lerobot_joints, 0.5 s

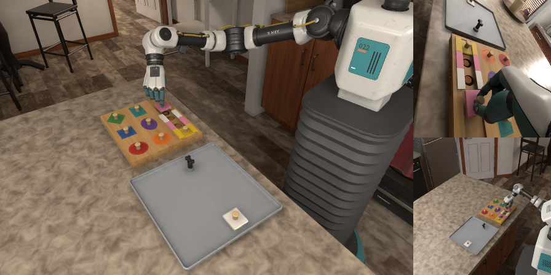R joints 24 65 75 93 -87 -58, 434 -548 61, 0 1 -100, 67 74 1, 4, tips 15 32 124, 16 56 125, 7 45 63, -10 42 56, -22 42 51. Torso joints 376. Base. Camera 961 236 662, -53 -55 -64, -71 70 -1
{"j1.pos": 24.0, "j2.pos": 65.3, "j3.pos": 75.1, "j4.pos": 93.0, "j5.pos": -86.7, "j6.pos": -58.0, "grip.pos": 4, "thumb_x.pos": 15.3, "thumb_y.pos": 32.2, "thumb_z.pos": 123.9, "index_x.pos": 16.3, "index_y.pos": 56.4, "index_z.pos": 125.3, "middle_x.pos": 6.6, "middle_y.pos": 45.5, "middle_z.pos": 63.0, "ring_x.pos": -10.0, "ring_y.pos": 42.0, "ring_z.pos": 56.4, "little_x.pos": -21.8, "little_y.pos": 42.0, "little_z.pos": 51.0, "t1.pos": 375.9, "forward.pos": 0.0, "left.pos": 0.0, "turn_left.pos": 0.0}

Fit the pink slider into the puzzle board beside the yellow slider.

{"j1.pos": 23.0, "j2.pos": 64.9, "j3.pos": 74.1, "j4.pos": 93.5, "j5.pos": -85.2, "j6.pos": -59.1, "grip.pos": 0, "thumb_x.pos": 16.2, "thumb_y.pos": 42.7, "thumb_z.pos": 121.0, "index_x.pos": 17.8, "index_y.pos": 46.8, "index_z.pos": 122.0, "middle_x.pos": 6.6, "middle_y.pos": 45.0, "middle_z.pos": 63.1, "ring_x.pos": -10.4, "ring_y.pos": 41.5, "ring_z.pos": 56.8, "little_x.pos": -21.3, "little_y.pos": 41.6, "little_z.pos": 50.9, "t1.pos": 375.9, "forward.pos": 0.0, "left.pos": 0.0, "turn_left.pos": 0.0}
